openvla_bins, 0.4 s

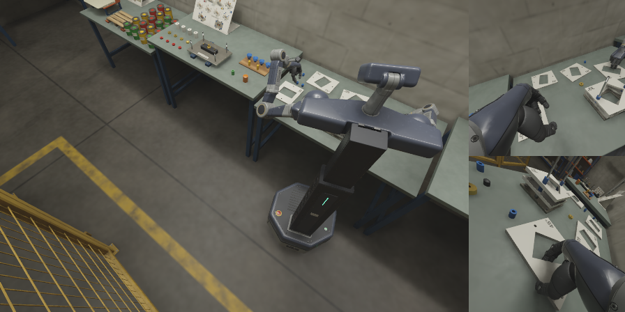R 1054 -181 1646, 0 54 84, -92 -33 21, 45, tips 15 16 124, 24 73 125, 6 79 125, -10 40 63, -21 39 56. L 389 -474 1507, 33 71 62, -62 66 -42, 19, tips 15 -23 124, 15 -71 125, 7 -43 74, -10 -40 66, -21 -39 59. Base. Camera 2105, 0 -54 -84

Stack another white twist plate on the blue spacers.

124 100 99 128 129 132 79 128 129 127 128 126 128 128 126 128 128 128 126 128 128 127 128 128 128 128 128 128 51 128 128 128 128 128 128 128 128 128 128 128 128 128 128 128 128 128 128
